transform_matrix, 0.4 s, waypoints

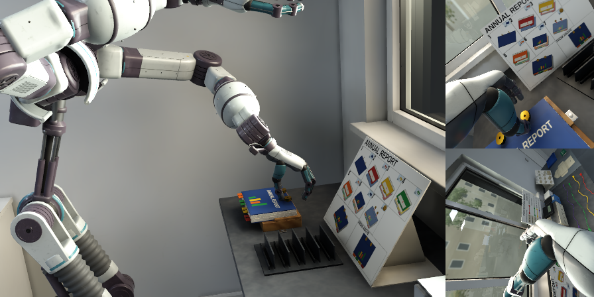R 625 -441 737, 95 30 -1, 27 -87 -41, 119, tips 21 -14 152, 30 130 154, 6 130 155. L 703 -38 82, 1 0 -100, -99 16 -1, 53, tips 24 -19 154, 34 -92 154, 9 -93 154. Base. Camera 396 -1630 740, 5 96 -28, 99 -8 -10
right matrix: 0.130 0.272 0.954 0.625 -0.389 -0.871 0.301 -0.441 0.912 -0.410 -0.007 0.737; gripper: 0.119; thumb: 0.021 -0.014 0.152; index: 0.030 0.130 0.154; middle: 0.006 0.130 0.155
left matrix: -0.159 -0.987 0.006 0.703 -0.987 0.159 0.001 -0.038 -0.002 -0.006 -1.000 0.082; gripper: 0.053; thumb: 0.024 -0.019 0.154; index: 0.034 -0.092 0.154; middle: 0.009 -0.093 0.154
base: 0.000 0.000 0.000

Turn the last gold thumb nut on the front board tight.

right matrix: 0.129 0.271 0.954 0.625 -0.388 -0.871 0.300 -0.440 0.912 -0.409 -0.008 0.738
left matrix: -0.160 -0.987 0.005 0.744 -0.987 0.160 0.002 -0.049 -0.003 -0.004 -1.000 0.083; gripper: 0.045; thumb: 0.020 -0.027 0.152
